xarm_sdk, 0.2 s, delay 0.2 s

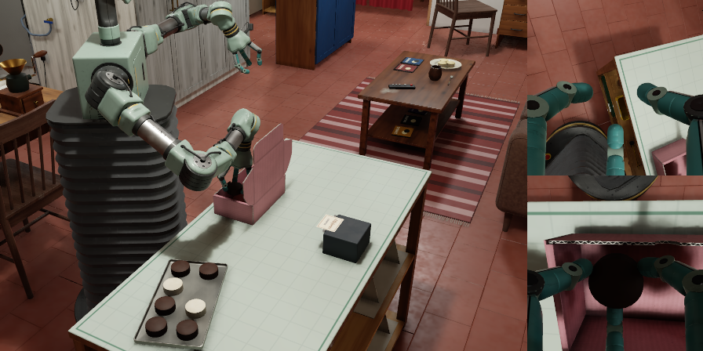R 407 -151 83, -18 0 -98, 85 49 -16, 51, tips 0 -33 146, 30 16 146, -29 16 146. L 472 348 333, 45 13 -88, 88 -25 41, 50, tips 0 33 147, 29 -17 147, -29 -16 147. Base. Camera 476 -1827 1097, 1 86 -50, 100 -2 -1
right.set_servo_cartesian([406.5, -151.1, 83.2, -170.8, -5.0, 119.2])
right.set_gripper_position(304)
right.move_thumb(0.0, -33.3, 146.0)
right.move_index(29.6, 15.9, 146.1)
right.move_middle(-29.1, 16.4, 146.0)
left.set_servo_cartesian([472.1, 348.4, 333.1, 155.3, -13.3, 80.1])
left.set_gripper_position(298)
left.move_thumb(0.0, 32.9, 146.8)
left.move_index(28.6, -16.7, 146.6)
left.move_middle(-28.5, -16.0, 146.6)
base.move(0.0, 0.0, 0.0)

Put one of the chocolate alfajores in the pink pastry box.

right.set_servo_cartesian([406.0, -151.3, 30.1, -170.8, -5.0, 119.2])
right.set_gripper_position(218)
right.move_thumb(0.0, -26.5, 143.7)
right.move_index(19.6, 10.9, 143.1)
right.move_middle(-19.9, 11.5, 143.0)
left.set_servo_cartesian([472.1, 348.5, 333.0, 155.3, -13.3, 80.1])
left.set_gripper_position(300)
left.move_thumb(0.0, 32.9, 146.9)
left.move_index(28.9, -16.9, 146.7)
left.move_middle(-28.9, -16.1, 146.7)
base.move(0.1, 0.0, 0.0)
